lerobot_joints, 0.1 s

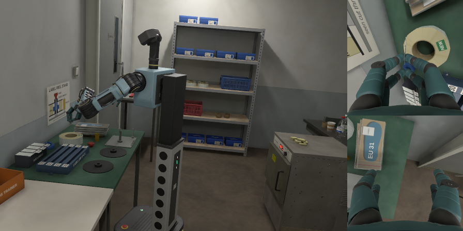R joints 20 49 -19 125 -129 89 -83, 480 -226 1043, 43 18 -88, 53 -84 9, 112, tips 19 -66 131, 19 66 131, -19 66 131, -19 -66 131. L joints 45 37 -57 105 27 -94 62, 542 200 977, 45 23 -87, -87 -13 -48, 0, tips 19 5 131, 19 -7 131, -19 -5 130, -19 6 130. Torso joints 799. Base. Camera -783 1649 1533, 36 -90 -25, -92 -39 8
{"right_j1.pos": 20.1, "right_j2.pos": 49.4, "right_j3.pos": -19.3, "right_j4.pos": 125.5, "right_j5.pos": -129.1, "right_j6.pos": 88.9, "right_j7.pos": -82.7, "right_grip.pos": 100, "right_thumb_x.pos": 18.6, "right_thumb_y.pos": -65.9, "right_thumb_z.pos": 131.1, "right_index_x.pos": 18.6, "right_index_y.pos": 65.8, "right_index_z.pos": 131.2, "right_middle_x.pos": -18.6, "right_middle_y.pos": 65.8, "right_middle_z.pos": 131.2, "right_ring_x.pos": -18.6, "right_ring_y.pos": -65.8, "right_ring_z.pos": 131.2, "left_j1.pos": 45.2, "left_j2.pos": 37.2, "left_j3.pos": -57.4, "left_j4.pos": 104.8, "left_j5.pos": 27.2, "left_j6.pos": -93.9, "left_j7.pos": 61.6, "left_grip.pos": 0, "left_thumb_x.pos": 18.6, "left_thumb_y.pos": 4.8, "left_thumb_z.pos": 130.6, "left_index_x.pos": 18.6, "left_index_y.pos": -6.5, "left_index_z.pos": 131.0, "left_middle_x.pos": -18.6, "left_middle_y.pos": -5.0, "left_middle_z.pos": 130.4, "left_ring_x.pos": -18.6, "left_ring_y.pos": 5.8, "left_ring_z.pos": 130.4, "t1.pos": 798.6, "forward.pos": 0.0, "left.pos": 0.0, "turn_left.pos": 0.0}

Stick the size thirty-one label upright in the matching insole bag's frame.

{"right_j1.pos": 19.9, "right_j2.pos": 49.4, "right_j3.pos": -19.2, "right_j4.pos": 125.5, "right_j5.pos": -129.1, "right_j6.pos": 88.7, "right_j7.pos": -82.8, "right_grip.pos": 100, "right_thumb_x.pos": 18.6, "right_thumb_y.pos": -65.8, "right_thumb_z.pos": 131.2, "right_index_x.pos": 18.6, "right_index_y.pos": 65.7, "right_index_z.pos": 131.2, "right_middle_x.pos": -18.6, "right_middle_y.pos": 65.7, "right_middle_z.pos": 131.2, "right_ring_x.pos": -18.6, "right_ring_y.pos": -65.7, "right_ring_z.pos": 131.2, "left_j1.pos": 52.9, "left_j2.pos": 28.1, "left_j3.pos": -65.3, "left_j4.pos": 95.6, "left_j5.pos": 28.1, "left_j6.pos": -97.2, "left_j7.pos": 45.4, "left_grip.pos": 0, "left_thumb_x.pos": 18.6, "left_thumb_y.pos": -4.4, "left_thumb_z.pos": 126.0, "left_index_x.pos": 18.6, "left_index_y.pos": 9.9, "left_index_z.pos": 122.4, "left_middle_x.pos": -18.6, "left_middle_y.pos": 9.7, "left_middle_z.pos": 122.8, "left_ring_x.pos": -18.6, "left_ring_y.pos": -9.0, "left_ring_z.pos": 122.8, "t1.pos": 799.4, "forward.pos": -0.3, "left.pos": 0.0, "turn_left.pos": 0.0}
